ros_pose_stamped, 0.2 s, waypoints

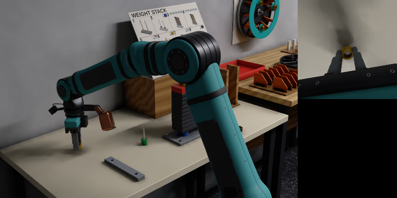R 807 144 27, 0 0 -100, 75 -66 0, 27. Camera -451 761 719, 74 -57 -35, -61 -79 -3
pose: {position: {x: 0.8073, y: 0.1438, z: 0.0268}, orientation: {x: 0.912, y: 0.409, z: -0.001, w: 0.001}}
gripper: {position: 0.0268}

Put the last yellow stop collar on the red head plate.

pose: {position: {x: 0.7970, y: 0.1180, z: 0.0755}, orientation: {x: 0.916, y: 0.401, z: -0.005, w: 0.004}}
gripper: {position: 0.0000}
